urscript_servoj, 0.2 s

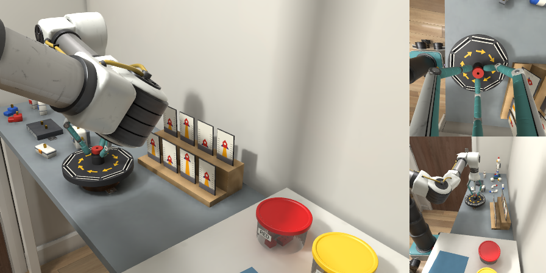R joints 56 3 -79 90 56 -98 109, 491 148 92, -1 0 -100, 89 -46 -1, 31, tips 0 -21 199, 19 12 199, -19 11 199. Torso joints 475. Base. Camera 28 -644 583, 65 61 -45, 69 -72 4
servoj([0.9816, 0.0470, -1.3740, 1.5691, 0.9764, -1.7063, 1.9022])
rq_move(210)
set_thumb([0.000, -0.021, 0.199])
set_index([0.019, 0.012, 0.199])
set_middle([-0.019, 0.011, 0.199])
set_torso([0.475])
set_base([0.000, 0.000, 0.0000])

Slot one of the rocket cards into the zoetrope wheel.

servoj([0.9824, 0.0468, -1.3730, 1.5686, 0.9770, -1.7069, 1.9023])
rq_move(202)
set_thumb([0.000, -0.024, 0.200])
set_index([0.021, 0.012, 0.199])
set_middle([-0.021, 0.013, 0.199])
set_base([0.000, 0.000, 0.0001])
